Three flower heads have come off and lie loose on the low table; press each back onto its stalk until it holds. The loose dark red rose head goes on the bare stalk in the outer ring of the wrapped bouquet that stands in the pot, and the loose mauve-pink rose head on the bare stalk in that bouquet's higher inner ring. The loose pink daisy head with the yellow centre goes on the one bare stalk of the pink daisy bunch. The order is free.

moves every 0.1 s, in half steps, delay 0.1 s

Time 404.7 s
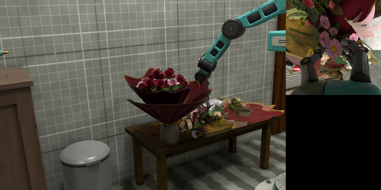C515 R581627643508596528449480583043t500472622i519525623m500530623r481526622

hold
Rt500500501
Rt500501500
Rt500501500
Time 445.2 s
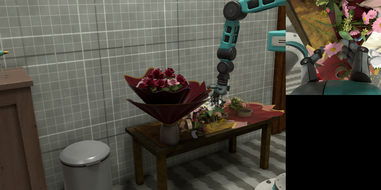C515 R602620633484598507469488594041t500472622i519526623m500528623r481526623

R531522474499494510500
R528526475500494508500
R526528476498494506500
R521530477498496506500
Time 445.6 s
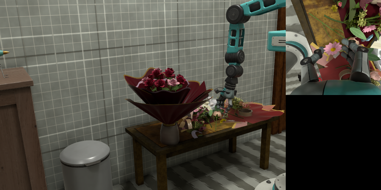C515 R608625627477597505465487593041t500472622i519526623m500528623r481526623

R521532479498496506500
R518532482
R515532486
R510532488
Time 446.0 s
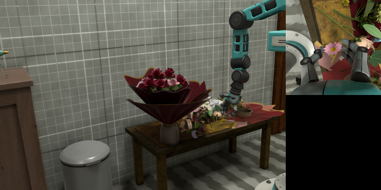C515 R613632622473596503462486592041t500472622i519526623m500528623r481526623

R507532492
R506530493
R506528493
R501516498
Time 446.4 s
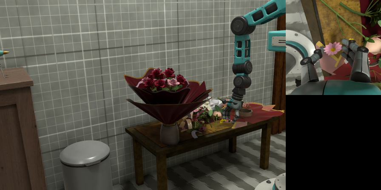C515 R615639620473596503462487592041t500472622i519526623m500528623r481526623

hold
R500500500
hold
hold
hold
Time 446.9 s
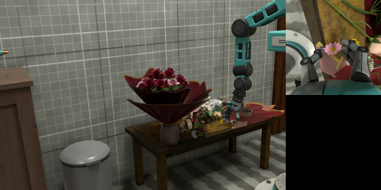C515 R615641620473596503462486592041t500472622i519526623m500528623r481526623

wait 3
R498504499
R496510499
R498510499
R500508500
hold
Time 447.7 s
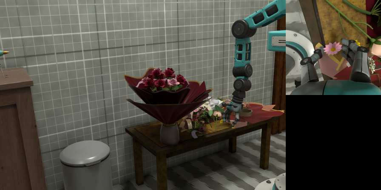C515 R614642620473596503462486592041t500472622i519526623m500528623r481526623

R500504500
R500502500
hold
hold
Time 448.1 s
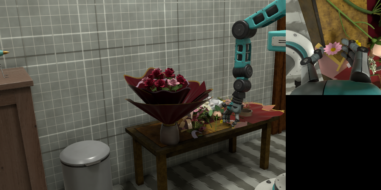C515 R614643620473596503463487592041t500472622i519526623m500528623r481526623

Rm500499500
Rt500499500m500499500
Ri500501500m500501500r500501500
Rm500501500
Rt500498500i500502500m500502500r500502500
Rt500497500i500502500m500502500r500502500
Rt500493500i500506500m500505500r500506500
